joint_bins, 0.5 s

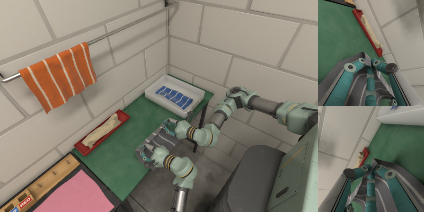R joints 66 30 -99 117 23 -108 -48, 593 -100 910, 96 -1 -29, -29 0 -96, 0, tips 0 -8 148, 5 5 149, -6 4 148. L joints 32 19 -55 115 4 -92 -94, 594 81 908, 96 0 -29, 29 0 96, 1, tips 0 6 148, 7 -6 148, -8 -6 148. Torso joints 349. Base. Camera 260 355 1625, 44 -54 -72, -79 -61 -3

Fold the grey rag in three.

120 127 118 123 111 127 140 39 128 128 128 128 128 128 128 128 128 119 131 119 122 105 140 138 36 128 128 128 128 128 128 128 128 128 128 128 128 128
